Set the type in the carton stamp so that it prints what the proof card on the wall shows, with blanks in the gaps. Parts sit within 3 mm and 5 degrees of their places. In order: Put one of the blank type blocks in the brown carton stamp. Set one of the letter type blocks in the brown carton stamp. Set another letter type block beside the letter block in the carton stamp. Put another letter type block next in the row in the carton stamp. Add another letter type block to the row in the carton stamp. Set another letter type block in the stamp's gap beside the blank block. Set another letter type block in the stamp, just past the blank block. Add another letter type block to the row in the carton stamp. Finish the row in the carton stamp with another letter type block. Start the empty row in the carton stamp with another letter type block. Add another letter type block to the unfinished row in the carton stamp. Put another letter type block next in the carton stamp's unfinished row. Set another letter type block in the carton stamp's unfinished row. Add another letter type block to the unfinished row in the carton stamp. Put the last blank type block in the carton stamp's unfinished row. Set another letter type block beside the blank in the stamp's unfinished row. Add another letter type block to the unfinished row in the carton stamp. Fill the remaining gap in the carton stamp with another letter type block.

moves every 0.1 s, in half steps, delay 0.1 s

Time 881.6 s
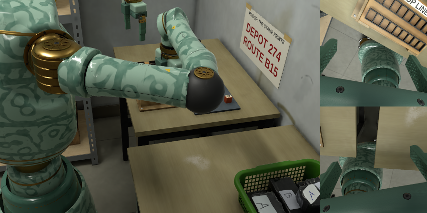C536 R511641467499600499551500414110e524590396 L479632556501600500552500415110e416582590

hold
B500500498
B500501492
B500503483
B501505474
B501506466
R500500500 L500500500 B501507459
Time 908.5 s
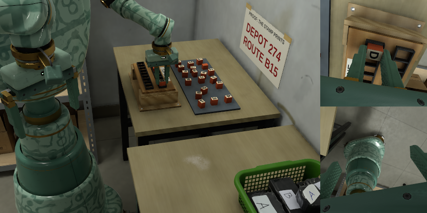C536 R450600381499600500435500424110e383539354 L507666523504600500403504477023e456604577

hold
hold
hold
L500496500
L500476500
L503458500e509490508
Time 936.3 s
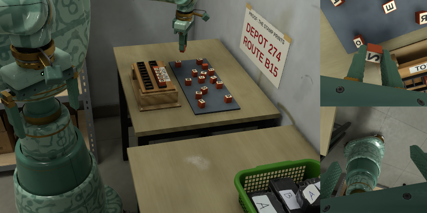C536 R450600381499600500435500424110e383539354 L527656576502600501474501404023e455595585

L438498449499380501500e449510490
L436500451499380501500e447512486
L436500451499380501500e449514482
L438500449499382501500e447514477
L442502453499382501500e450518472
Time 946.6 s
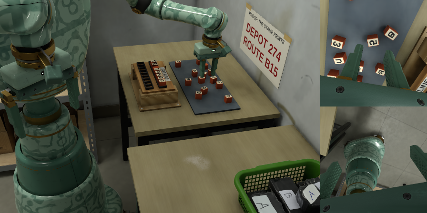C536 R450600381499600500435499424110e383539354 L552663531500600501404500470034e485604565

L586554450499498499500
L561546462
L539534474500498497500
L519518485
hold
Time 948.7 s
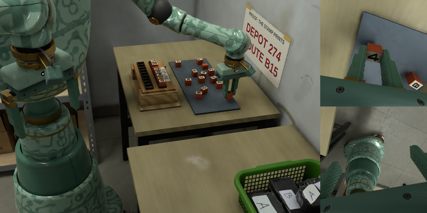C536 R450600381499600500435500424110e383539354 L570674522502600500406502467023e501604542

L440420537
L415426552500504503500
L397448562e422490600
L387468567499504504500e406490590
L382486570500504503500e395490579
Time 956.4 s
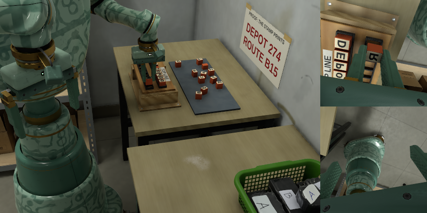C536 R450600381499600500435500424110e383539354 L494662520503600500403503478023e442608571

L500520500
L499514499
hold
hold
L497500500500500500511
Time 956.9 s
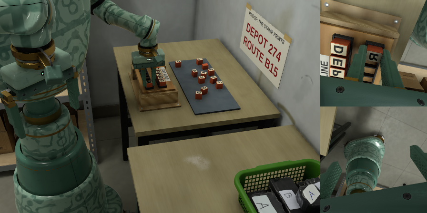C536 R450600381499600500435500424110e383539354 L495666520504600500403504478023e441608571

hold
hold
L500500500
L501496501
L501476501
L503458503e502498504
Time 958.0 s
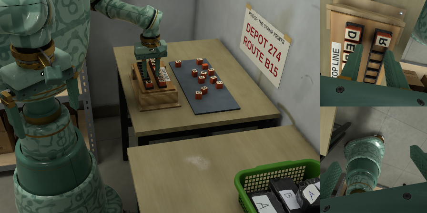C536 R450600381499600500435500424110e383539354 L498659527503600500403503478034e442604576

L553500622e498464534
L554500626501498501500e508468530
L554504626e513476521
L554524626e521492509
L554546623e530506498
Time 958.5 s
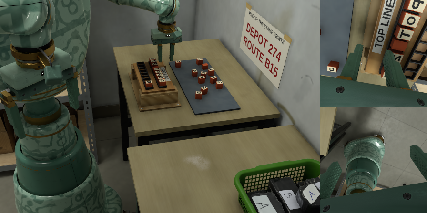C536 R450600381499600500435500424110e383539354 L512659558501600499403501477034e443596584

L550558613501500501500e538514492
L542556598
L530546573
L520532546
L509518522
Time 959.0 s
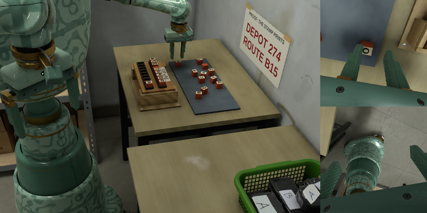C536 R450600381499600500435500424110e383539354 L524672585500600499403500477034e453598583

hold
hold
hold
hold
hold
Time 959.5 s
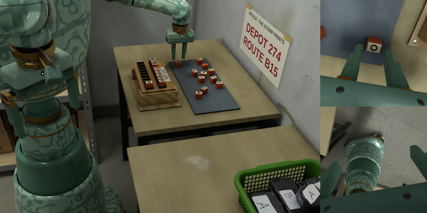C536 R450600381499600500435500424110e383539354 L525674588500600500403500477034e455598582

L500520497
L500538497501500499500
L500534497
L501518499500500497466
hold
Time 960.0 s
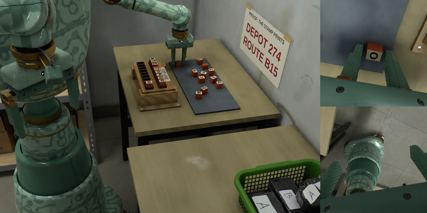C536 R450600381499600500435500424110e383539354 L525680587501600500403501477034e456601580

hold
hold
L500496500
L499476501
L499452499
L493432487e478478520
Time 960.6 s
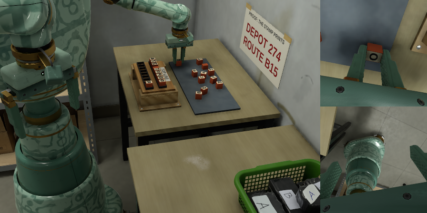C536 R450600381499600500435499424110e383539354 L525677587502600500403502477023e455600580

L485420469e471474522
L470420441e462472522
L455428416e459472519
L446448397e462484508
L442470387e470496499
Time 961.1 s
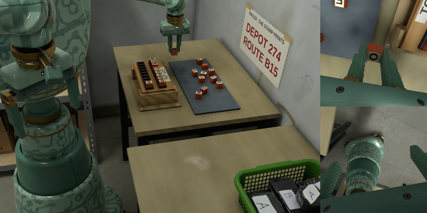C536 R450600381499600500435499424110e383539354 L518658573503600501403503477023e446593586

L442486384e477508492
L440496383e484514488
L440500383e490520482
L442500384e497528477
L446502394e501532473
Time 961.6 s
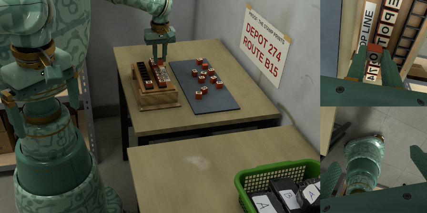C536 R450600381499600500435499424110e383539354 L503656544502600501403503477023e441595584

L455506408e502534472
L467508433
L478508457
L488506478497500500500
hold
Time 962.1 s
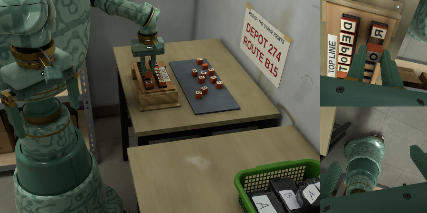C536 R450600381499600500435499424110e383539354 L493658525502600501403502477023e441603577

hold
hold
L500516500501502499500
L500532500
L500534500
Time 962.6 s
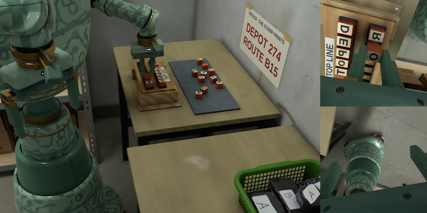C536 R450600381499600500435500424110e383539354 L493660525503600500403503478023e440603576

L499528501499500499500
L499520501
L499512501
L500506500
hold
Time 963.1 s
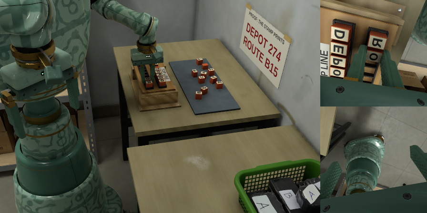C536 R450600381499600500435500424110e383539354 L493666525504600500403503478023e439604575

hold
L500500500
hold
hold
hold
L500500500500500500511
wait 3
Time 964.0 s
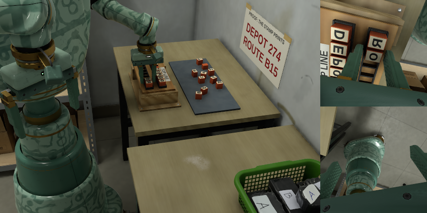C536 R450600381499600500435500424110e383539354 L493666525503600500403503478034e439604575

L499490501
L499470501
L504460504500498500500
L520472508500494500500
L541488517499490501500
L573498533500486503500e547506500
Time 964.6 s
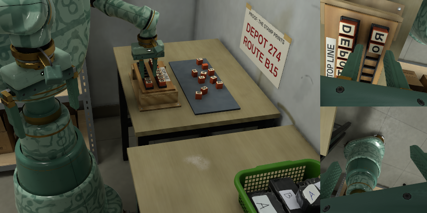C536 R450600381499600500435500424110e383539354 L495660526503600500403503476034e441603577

L597500546500484503500e562506498
L613502552501482501500e574504498
L620502554500480500500e581500497
L623500553500480500500e583498491
L624508555500482500500e584498481
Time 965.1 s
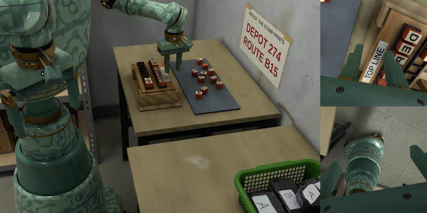C536 R450600381499600500435500424110e383539354 L520660537501600500408501462034e458604576

L623530556500482500500e584504467
L617550554501482499500e584508455
L604558547503482500500e582506448
L587552539503482500500
L562542528501486499500
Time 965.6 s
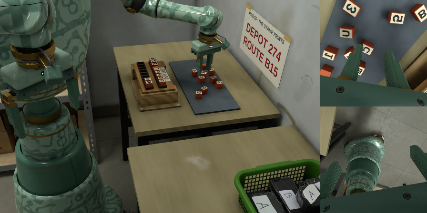C536 R450600381499600500435500424110e383539354 L551668551500600499416499446034e480604567

L539528517503490497500
L517514508
L506504503501500499500
hold
L499500499
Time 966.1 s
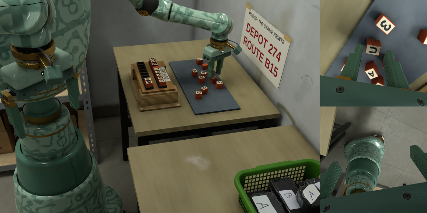C536 R450600381499600500435500424110e383539354 L560674555500600500420500440034e490603561

hold
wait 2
L499500499
hold
hold
L500518503501498499500
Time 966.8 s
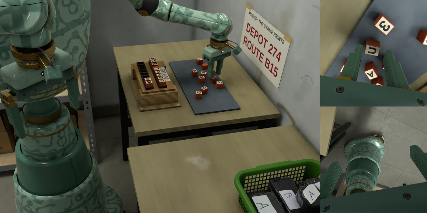C536 R450600381499600500435500424110e383539354 L560675555500600500420500440034e489604561

L499534504501498496500
L499530504
L499516501501500499466
hold
L500502500500500500500
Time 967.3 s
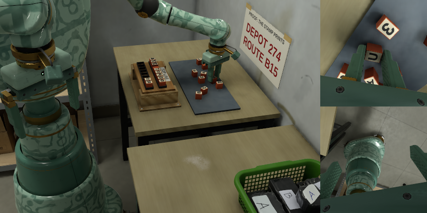C536 R450600381499600500435500424110e383539354 L560680555501600501421502439023e489605559

hold
L500496500
L500476500
L497452500
L484432496500504500500
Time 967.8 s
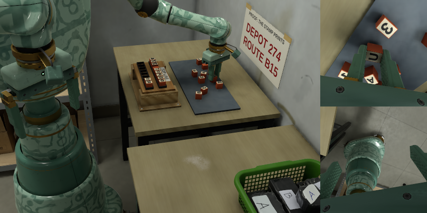C536 R450600381499600500435499424110e383539354 L560677555502600501421502439023e489605560

L466420490499508501500
L434420479499512501500e440494551
L407428467499516501500e425496553
L384450459499520501500e415498546
L374470455499520501500e412498538
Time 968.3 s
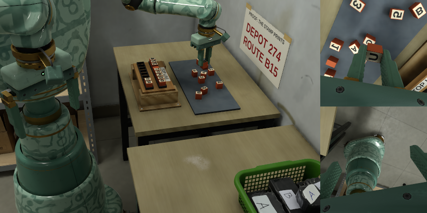C536 R450600381499600500435499424110e383539354 L545658550503600501415503448023e477603572

L373486454499520501500e409500526
L371496452500520503500e410500516
L371500452500518503500e411498509
L376500454499518501500e411496507
L386504458499520501500e417494501
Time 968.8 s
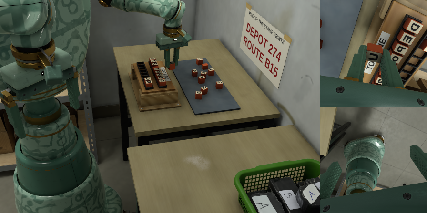C536 R450600381499600500435500424110e383539354 L512656538503600501407503464023e453602578

L400508463499520501500e426494496
L427508472499516501500
L451508481500512500500
L476506491
hold
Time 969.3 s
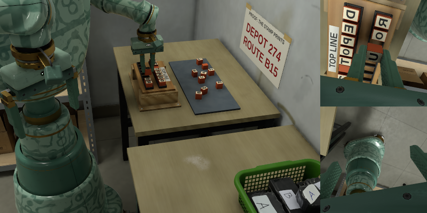C536 R450600381499600500435500424110e383539354 L492658530503600500403503477023e436601578

L499500499499500501500
hold
hold
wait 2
L500500503
hold
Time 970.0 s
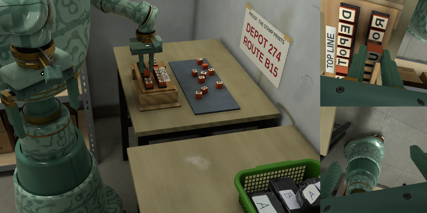C536 R450600381499600500435500424110e383539354 L492658530502600500403502477023e435601578

hold
L500498500
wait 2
L500518500501500499500
L500534500
L499536499501500499500
L499528501
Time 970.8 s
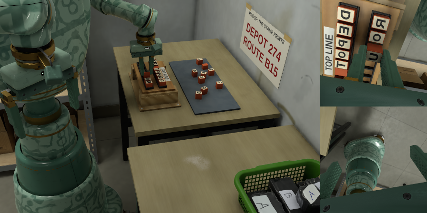C536 R450600381499600500435500424110e383539354 L492661530503600500403503477023e435602577

L499518501
L499512501
hold
L499502499
hold
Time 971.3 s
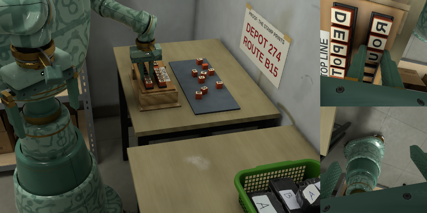C536 R450600381499600500435500424110e383539354 L492666530503600501403504477023e434602576

hold
L500500500
hold
hold
hold
L500500500500500500511
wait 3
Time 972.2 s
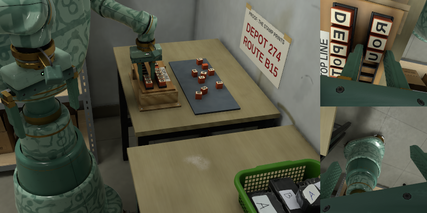C536 R450600381499600500435500424110e383539354 L492666530503600501403503477034e434603576

L500490500
L499470501
L502460504500492500500
L512470514500470500500
L526486528499444501500e494512486
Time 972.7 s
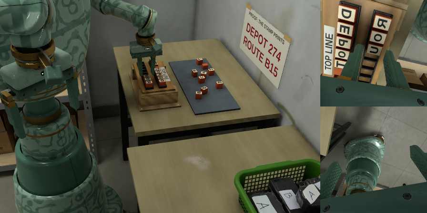C536 R450600381499600500435500424110e383539354 L492660531503600501404503473034e435601577

L545496548499416501500e497520477
L560500568497396500500e506524476
L569502579497388500500e521522481
L573502583499388501500e536520485
L577500584499388501500e548518487
